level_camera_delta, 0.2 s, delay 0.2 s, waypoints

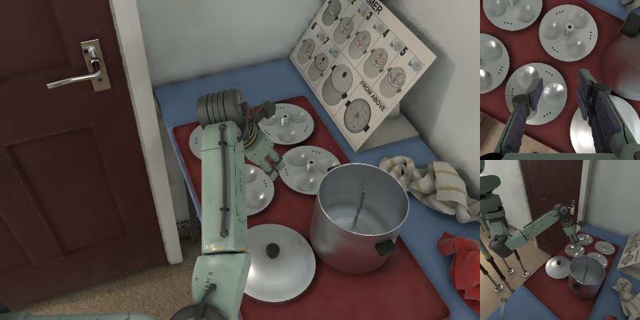R 52 768 665, 33 89 32, 73 -3 -68, 48. Camera 914, 0 75 66, 100 0 0

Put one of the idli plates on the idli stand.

R451550525489490513500
